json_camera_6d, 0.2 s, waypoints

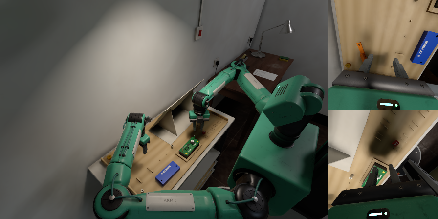R 205 115 1039, 5 81 58, 100 -5 -2, 32. L -126 209 917, 0 76 65, 75 43 -50, 57. Camera 882, -1 -76 -65
{"right": {"position": [0.205, 0.115, 1.039], "rotation": [-0.010, -0.581, 0.814, 0.999, -0.046, -0.021], "gripper": 0.032}, "left": {"position": [-0.126, 0.209, 0.917], "rotation": [0.661, -0.491, 0.568, 0.751, 0.429, -0.502], "gripper": 0.057}}

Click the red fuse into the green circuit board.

{"right": {"position": [0.236, 0.110, 1.083], "rotation": [-0.349, -0.492, 0.798, 0.934, -0.251, 0.253], "gripper": 0.032}, "left": {"position": [-0.126, 0.209, 0.917], "rotation": [0.661, -0.490, 0.568, 0.751, 0.430, -0.501], "gripper": 0.057}}
